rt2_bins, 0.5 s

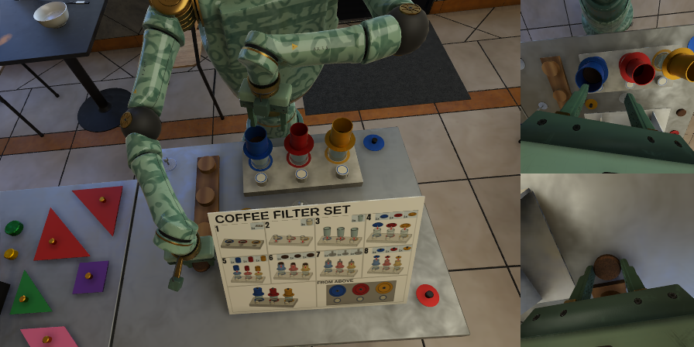R 584 -343 21, 0 -1 -100, -16 -99 1, 47. L 352 -86 216, -1 0 -100, 49 87 0, 66. Base. Camera 867 -176 838, -52 5 -85, 24 97 -9

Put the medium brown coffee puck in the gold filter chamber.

0 91 118 184 129 128 126 161 128 128 128 128 128 128 103 128 128 128
